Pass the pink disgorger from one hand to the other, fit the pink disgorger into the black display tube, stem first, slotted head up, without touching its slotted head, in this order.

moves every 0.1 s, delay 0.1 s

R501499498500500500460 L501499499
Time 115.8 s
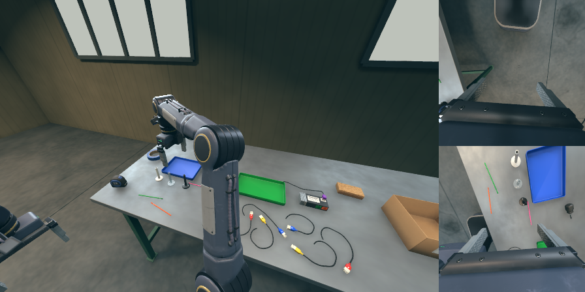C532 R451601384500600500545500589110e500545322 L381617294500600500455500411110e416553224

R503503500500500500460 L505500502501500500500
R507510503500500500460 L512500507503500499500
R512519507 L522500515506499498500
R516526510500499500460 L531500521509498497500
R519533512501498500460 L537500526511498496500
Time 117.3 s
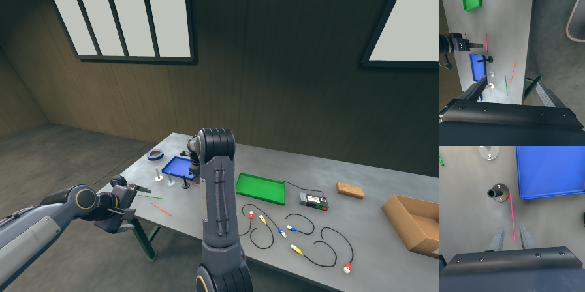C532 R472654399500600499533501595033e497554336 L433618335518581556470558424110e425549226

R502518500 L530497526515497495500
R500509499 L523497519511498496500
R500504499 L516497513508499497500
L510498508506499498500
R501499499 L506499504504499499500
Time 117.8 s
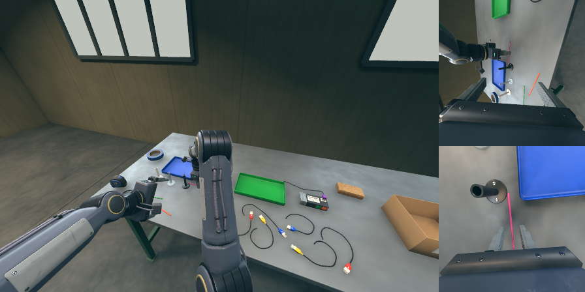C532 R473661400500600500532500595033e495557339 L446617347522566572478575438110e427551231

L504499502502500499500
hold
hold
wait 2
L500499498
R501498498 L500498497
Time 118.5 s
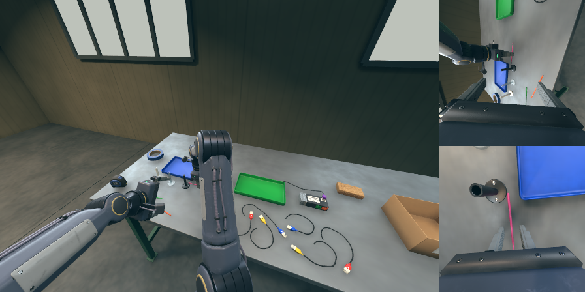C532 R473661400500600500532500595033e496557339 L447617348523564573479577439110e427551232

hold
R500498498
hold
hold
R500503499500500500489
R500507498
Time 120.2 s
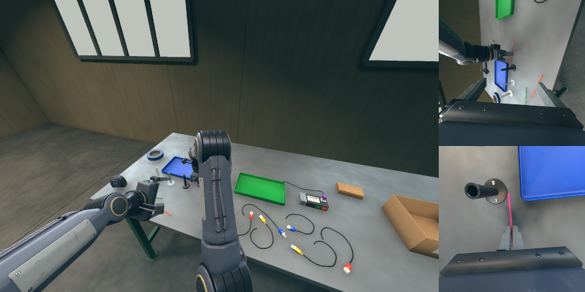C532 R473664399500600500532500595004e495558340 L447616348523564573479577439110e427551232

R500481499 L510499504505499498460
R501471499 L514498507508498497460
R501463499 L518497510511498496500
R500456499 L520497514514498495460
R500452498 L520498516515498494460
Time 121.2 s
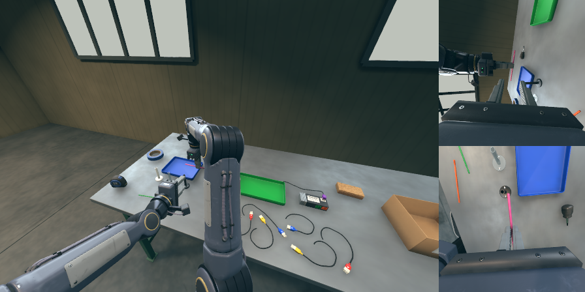C532 R472625398500600497530503595004e501549329 L463614363524525594496597475033e421562243

R488472476489492497500 L512493519516497494500e495530525
R486478474491494498500 L511493520515498494500e496533526
R487481477494496499500 L509493520515498494500e499533524
R490485482497498499500 L507493517513498495500e501531522
R493490488 L505494514511498496500e502525517
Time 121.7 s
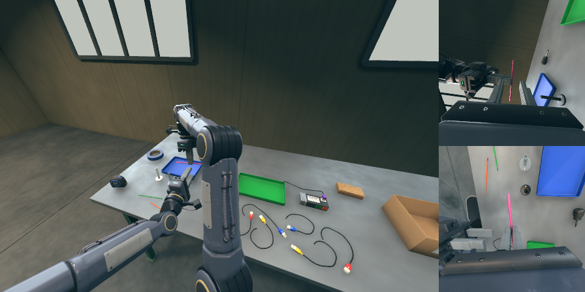C532 R466611387505598483521515597004e499548327 L469611374520496598508600503033e419577256

R496495492 L503495510508499497500
R499497495 L502497506505499498500
L501497503
L501498500501500500500
R500499499 L501499499501500500500
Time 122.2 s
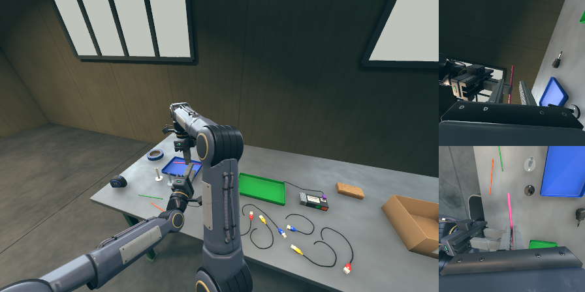C532 R464610385506598483521516597004e500547326 L470609379518485597512598513033e420586262

hold
hold
hold
L501498504500500500489
L502497510
L503496512500501500500
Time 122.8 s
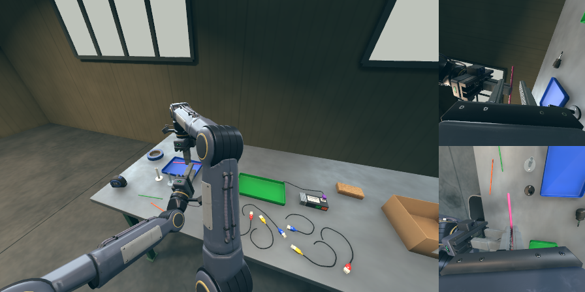C532 R464610385506598483521516597004e500547326 L470609380518484597512598514033e421587262

L503496511
L502498507
L502498503
L501498500
hold
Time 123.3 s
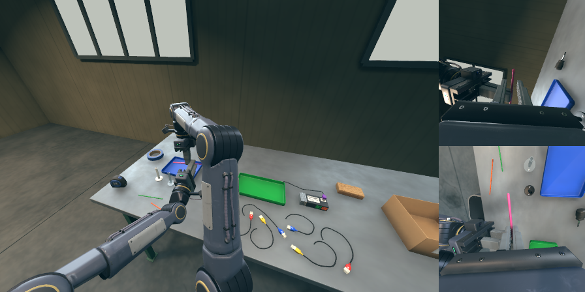C532 R464610385506598483521516597004e499547326 L471608385518485597512598513022e424589265

L500499498500500500478
hold
hold
hold
hold
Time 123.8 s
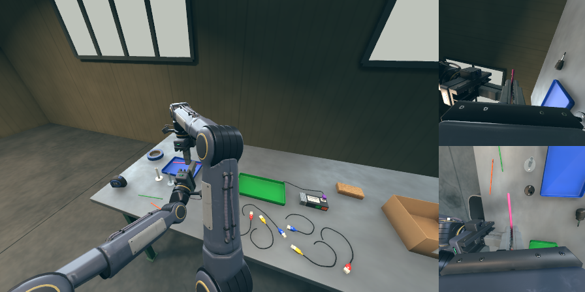C532 R464610385506598483521516597004e500547326 L471608385519485597512598513004e424589265

hold
R501500499500500500516
hold
hold
R500499498
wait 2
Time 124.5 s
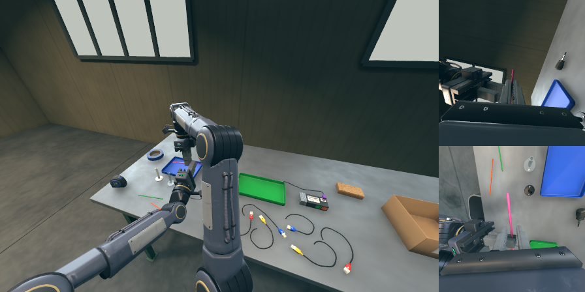C532 R464610385506598483521516596020e499547326 L471608385518485597512598513004e424589265

R500492501
R499480505500500501500
R497473512502501505519 L499499500500500498500
R495473520505504510500 L497498502500499495500
R494479525507506514500 L494497505499499492500
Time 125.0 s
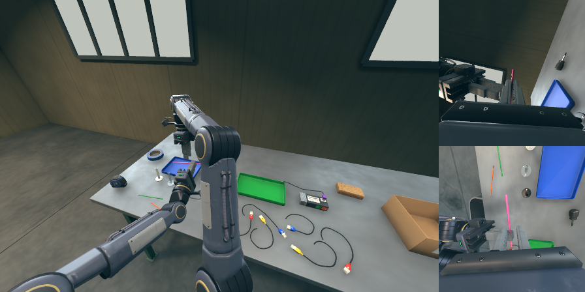C532 R463601389500599485522515596020e498548328 L471608386518484597514598513004e424589265

R494488525508506515500 L492496507499499489500
R494495526508506516500 L489496508499498486500
R494499528508506517500 L487495510499498484500
R495504533509506516500 L488496510498498483500
R494510538509506516500 L488497509498498483500
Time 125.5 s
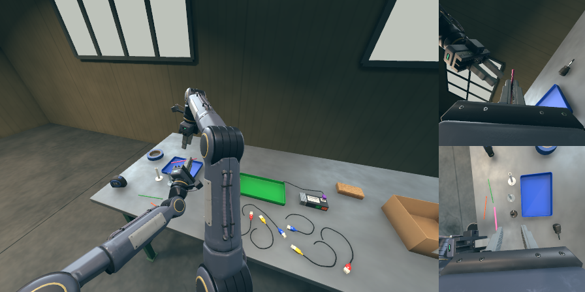C532 R460598405471596500529509595039e501550330 L465606391511483598537592512004e423594267

R495513539507505513500 L489498508499498483500
R496515537505504510500 L489498508499498483500
R497515530503503506500 L490499508498498482500
R499512521502502503500 L492499507498498483500
R499508513 L492500506499498483500
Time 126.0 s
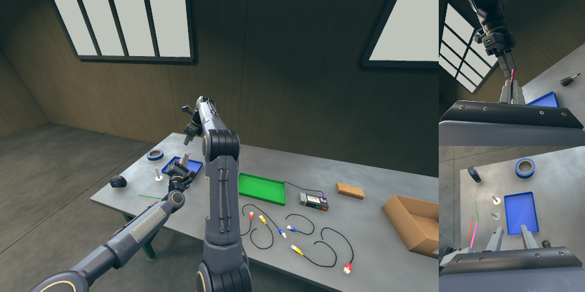C532 R457605424454588511535506593039e501557339 L459606396502485599565575510004e424600268

R500505507 L492501505499498483500
R500502502 L492502504499498482500
R500500500 L493502504498498482500
L494503504498498483500
L495504503498498483500
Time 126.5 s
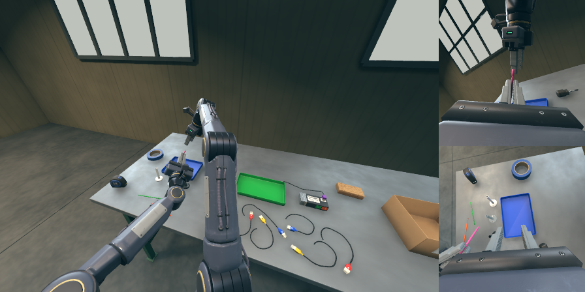C532 R457608427454588512536506593039e499560343 L455607400494489599586550511004e425605270

L496505502499498483500
L496505502499498483500
L497506501498498483500
L498506500498498483500
L498507500499499484500
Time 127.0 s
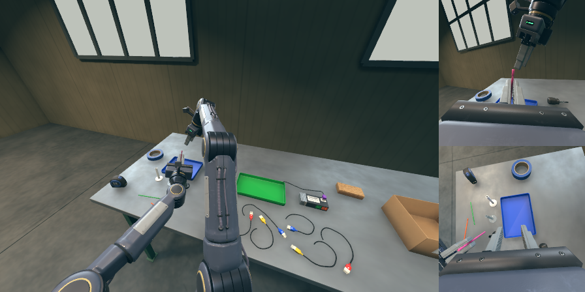C532 R457608427454588512536506593039e499560343 L452611402487495599597521513004e427609272

L499506500499499486500
L500504499499499490500
L501502498499499494500
L500501498500499496500
L500500498500500498500
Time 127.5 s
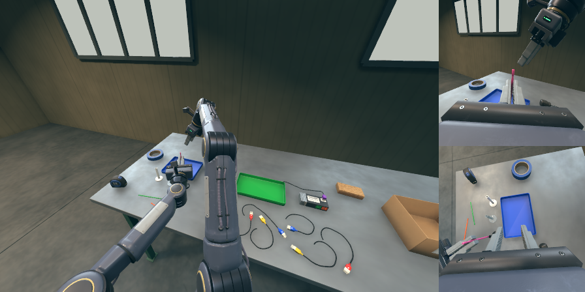C532 R457608427454588512536506593039e499560343 L452614402485500599599501515004e428612272

hold
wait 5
L501500499
L501502499
L501504498
L500504498
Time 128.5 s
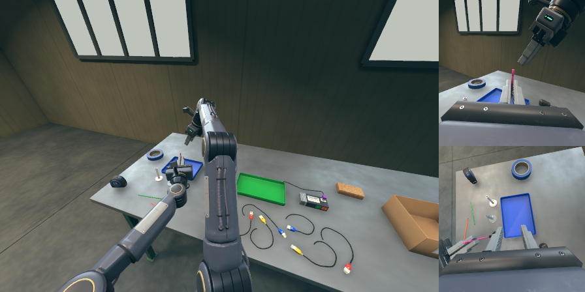C532 R457608427454588512536506593039e499560343 L452615402485500599599500515004e428612273

L500504498
L500505499
L500504499
hold
hold
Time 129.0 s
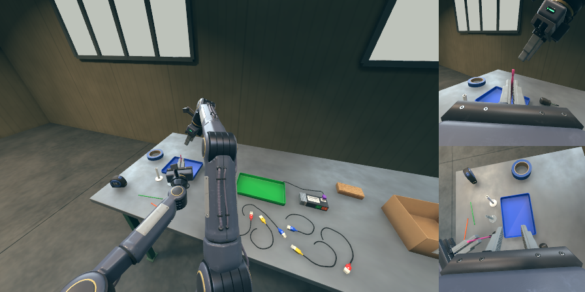C532 R457608427454588512536506593039e499560343 L452618402485500599599500515004e428614273

L501505498
L501511498
L501518498
L500521498
L500523498
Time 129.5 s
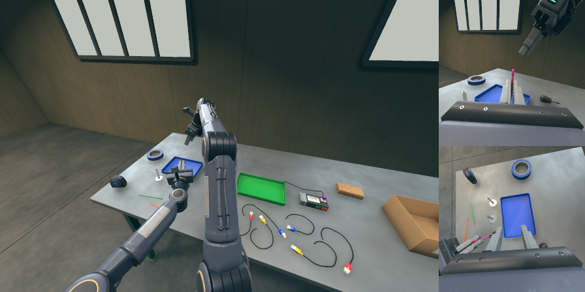C532 R457608427454588512536506593039e499560343 L452623402485500599599500515004e428617273

L500523498
L500520498
L500514499
L501510499
L501507498
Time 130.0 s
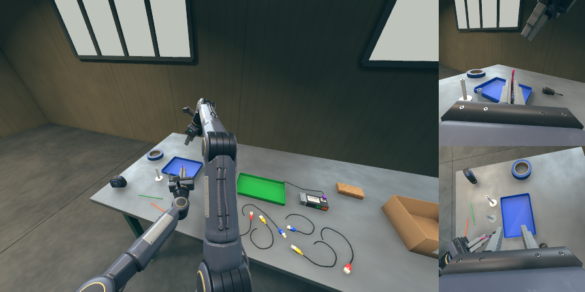C532 R457608427454588512536506593039e499560343 L451634402485500599599500515004e428624273

L501503498
hold
L501500499
hold
hold
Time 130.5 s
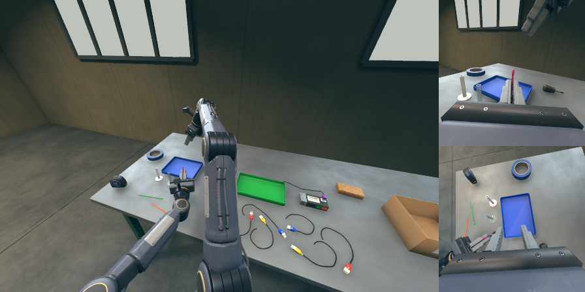C532 R457608427454588512536506593039e499560343 L452636402485500599599500515004e429625273

hold
L500498498500500500520
hold
hold
hold
hold
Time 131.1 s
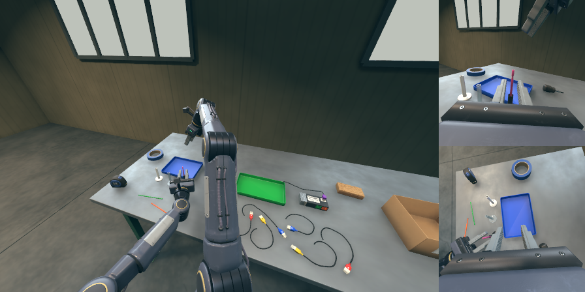C532 R457608427454588512536506593039e499560343 L452636402485500599599500515024e429625273

hold
L501498494500500500515
L502497486
L503493477500500500517
L505488469
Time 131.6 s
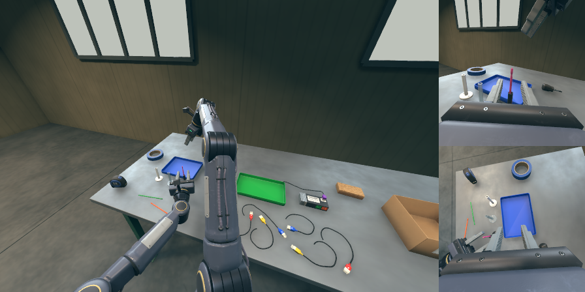C532 R457608427454588512536506593039e499560343 L452636398485500599599500515046e426625272

L505486467
L504485470
L503486477
L503488484
L502492491
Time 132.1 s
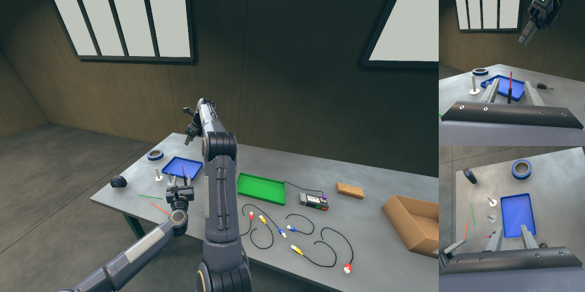C532 R457608427454588512535506593039e499560343 L454629384485500599599500515055e414620266

L501496496
hold
hold
hold
hold
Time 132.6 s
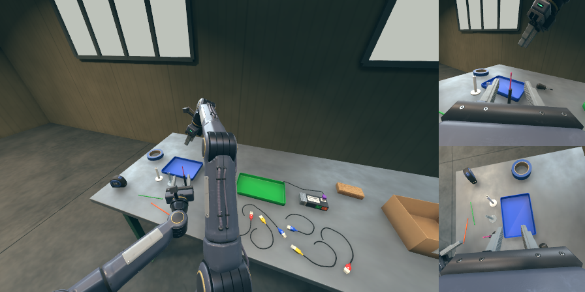C532 R457608427454588512536506593039e499560343 L455628383485500599599500515055e413619265

hold
hold
hold
hold
hold
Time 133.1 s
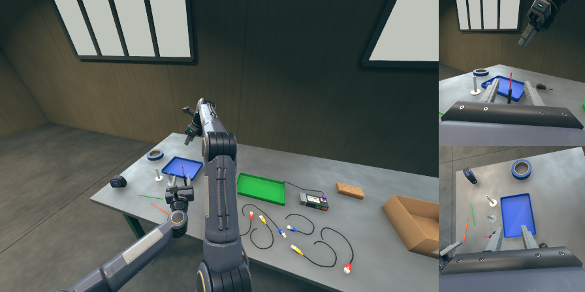C532 R457608427454588512536506593039e499560343 L455628383485500599599500515055e413619266

done
